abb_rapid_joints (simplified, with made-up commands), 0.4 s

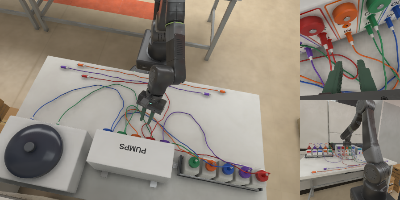R joints -14 27 89 -21 40 42, 627 23 135, 47 -12 -88, -26 -97 0, 24. Torso joints 347. Base. Camera 967 61 972, -46 -4 -89, -20 98 6
MoveAbsJ [-13.7,26.8,89.4,-20.9,39.9,41.9], v10, fine, tool0;
g_MoveTo 24.0;
Set_torso [347.2];
Set_base [0.0,0.0,0.0];

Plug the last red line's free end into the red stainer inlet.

MoveAbsJ [-6.2,21.0,99.5,-29.2,40.8,61.0], v300, fine, tool0;
Set_base [0.1,0.0,0.0];
